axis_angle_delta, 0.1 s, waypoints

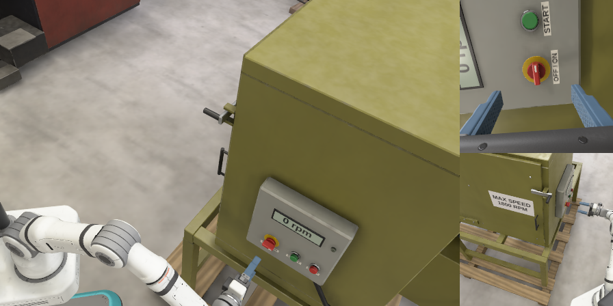R 729 -204 1139, 71 70 1, -2 2 -100, 84. Camera 413 -728 2291, 22 64 -73, 97 -21 11

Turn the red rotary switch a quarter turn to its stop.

position: -0.8 -0.7 0.0; rotation: -0.82 -0.37 0.44 0.6; gripper: 8.7
